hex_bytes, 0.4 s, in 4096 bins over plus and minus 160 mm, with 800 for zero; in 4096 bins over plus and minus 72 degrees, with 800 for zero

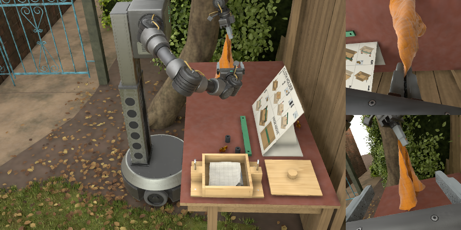R 254 879 1616, 7 -3 100, 100 0 -7, 110. L 286 817 1836, 29 95 -12, 40 0 92, 2. Base. Camera 1968, -3 59 80, 100 5 0

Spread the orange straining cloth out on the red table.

8008008008008008000007208607F57FF65F80AFFF800800800
